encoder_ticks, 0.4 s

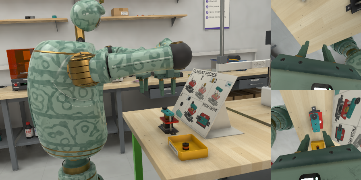R joints 104 22 -87 101 -123 116 130, 450 -54 1040, 0 -1 -100, 100 2 0, 45. L joints 110 53 -100 119 128 -104 54, 424 226 1008, 1 0 -100, -69 -73 0, 46. Torso joints 315. Base. Camera 21 -1025 1262, 26 95 -19, 96 -28 -6
3228,2296,1059,3200,653,3364,3526,45,3302,2654,907,3406,3509,866,2667,46,315,0,0,2048

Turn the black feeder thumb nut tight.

done
